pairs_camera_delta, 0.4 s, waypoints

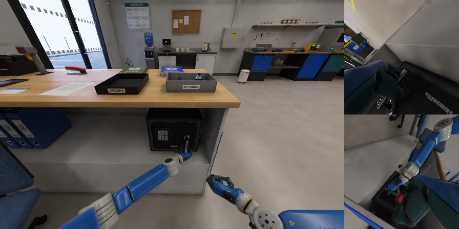R 217 292 548, 16 -20 96, -98 -10 15, 11, tips 17 27 107, 18 64 108, 6 44 67. L 82 221 789, -1 -47 88, -95 -27 -16, 14, tips 15 -36 125, 21 -71 127, 4 -58 125. Base. Head 0 32. Camera 1111, 0 -85 -53

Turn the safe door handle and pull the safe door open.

R: position x=+0 y=+0 z=+0 rotation rx=+0.0 ry=+0.1 rz=-0.1 grip=-3 thumb thumb_x=-1 thumb_y=+1 thumb_z=-1 index index_x=+1 index_y=-4 index_z=-1 middle middle_x=+0 middle_y=+0 middle_z=+0 | L: position x=-29 y=-7 z=-2 rotation rx=+0.1 ry=-9.6 rz=+15.0 grip=-14 thumb thumb_x=+0 thumb_y=+0 thumb_z=+0 index index_x=-1 index_y=+21 index_z=-5 middle middle_x=+0 middle_y=+0 middle_z=+0 | base forward=+0 left=+0 turn_left=+0.0
